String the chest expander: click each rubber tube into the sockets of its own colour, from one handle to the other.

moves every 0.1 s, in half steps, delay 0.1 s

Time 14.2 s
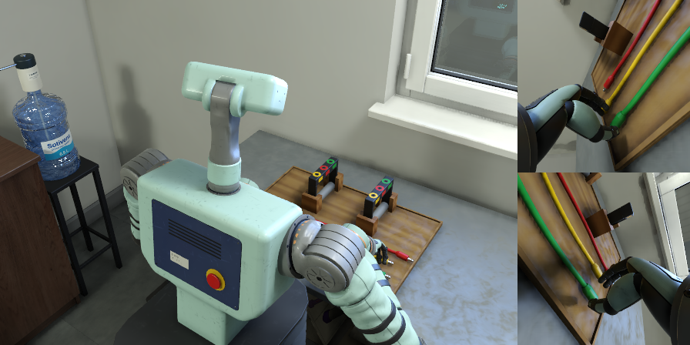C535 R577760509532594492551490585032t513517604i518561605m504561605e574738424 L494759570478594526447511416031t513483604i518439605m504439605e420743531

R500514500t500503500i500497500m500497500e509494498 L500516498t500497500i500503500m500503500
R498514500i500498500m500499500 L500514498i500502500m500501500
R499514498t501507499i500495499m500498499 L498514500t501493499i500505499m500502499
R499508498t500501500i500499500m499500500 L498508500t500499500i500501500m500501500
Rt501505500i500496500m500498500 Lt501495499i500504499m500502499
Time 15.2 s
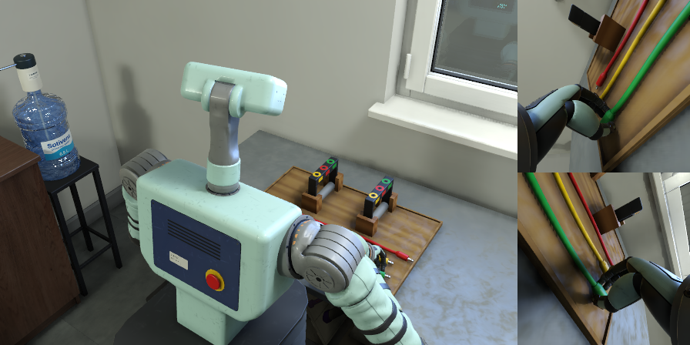C535 R577765509532594492551490585015t511527603i518553604m503555604e575737423 L494765570478594525447510416015t511473603i518447604m504445604e419743532

Ri499493498m500497500
Rt503509498 Lt503491498i499507498m500503500
Ri499492498
Rt503510497m500497499
Rm500496499 Li500507498
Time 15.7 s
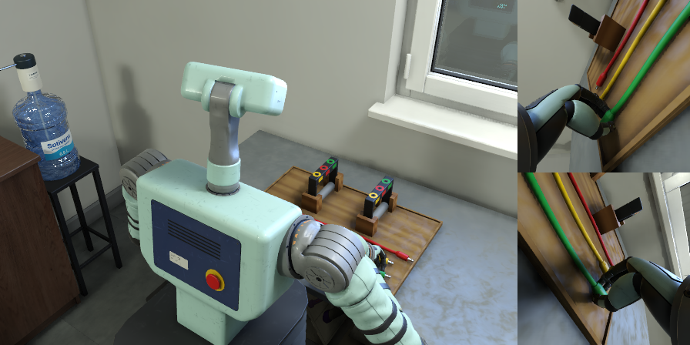C535 R577765509532594492551490585014t511527603i517553604m503554605e575737423 L494765570478594525447511416013t511473603i518448604m504446604e419743532

R500498500 L498498500t503490497m500503499
R500496500 L498496500
R500494500 L500494500
R500486498503500503500t502506499i500494499m501499500 L498486500499500496500t501494499i499505499m500501500
R500472498506500508500t501506499 L498472500494502490500
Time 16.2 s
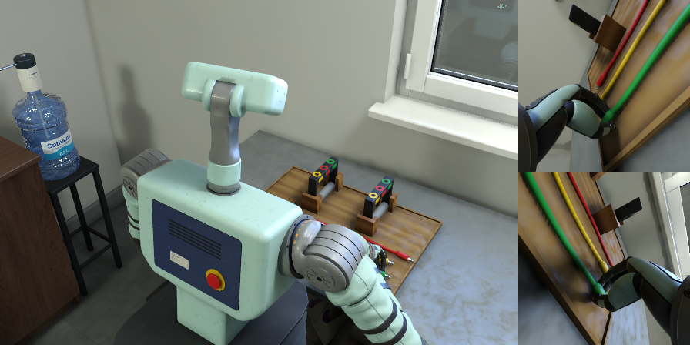C535 R577764509532594492551490585013t512527603i517552605m503553605e575737423 L494764571478594525447511416013t512473603i518448605m504447604e419743532

R500456500509500514500 L500456500489502485500e499496506
R503442505513500522500t500509498m500498499 L503442503484502480500t501493498i500506498m500502499e502496509
R506434510516500528500 L508434510481502475500e510498511
R509432516517500531500 L513432513480502473500t501491498m500503500e517498514
R511434523517500531500 L519434515478504470500t501492498m500502500
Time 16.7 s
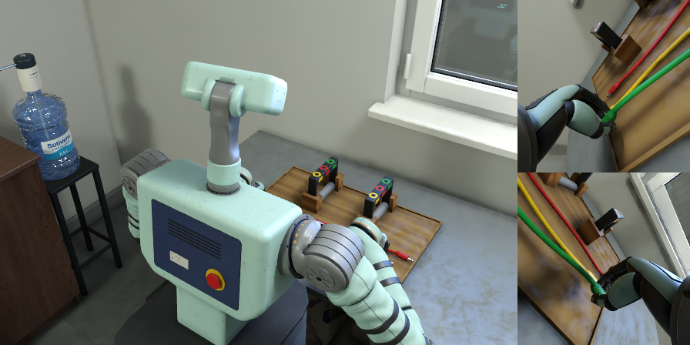C535 R577752511515599502553490584014t512526604i518552605m504553605e578735422 L495752571495599514447509416013t512474604i518448605m503447604e419742533

R512438529517500531500e527482518 L525440518478504470500
R512444536519500531500 L529444523480502471500
R515448540519500531500 L533448524478502470500
R514454544519500531500 L539454527478504470500
R515460549519500531500i500493498m500497500 L545460529478504470500
